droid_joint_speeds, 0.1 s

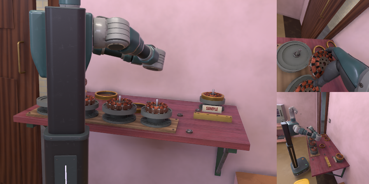R joints 63 38 -76 132 38 -85 63, 426 8 153, 0 1 -100, 91 41 0, 96, tips 15 -10 123, 21 114 118, 4 115 121, -13 111 119, -28 108 100. Torso joints 736. Base. Camera -1071 -97 478, 96 -14 -24, -13 -99 4

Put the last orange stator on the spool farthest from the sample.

[0.03, -0.48, -0.05, -0.10, -0.01, -0.16, -0.03, 0.02, 0.000, 0.000, 0.000, 0.000, 0.000, 0.000, 0.000, 0.000, 0.000, 0.000, 0.000, 0.000, 0.000, 0.000, 0.000, 0.005, 0.000, 0.000, 0.00]
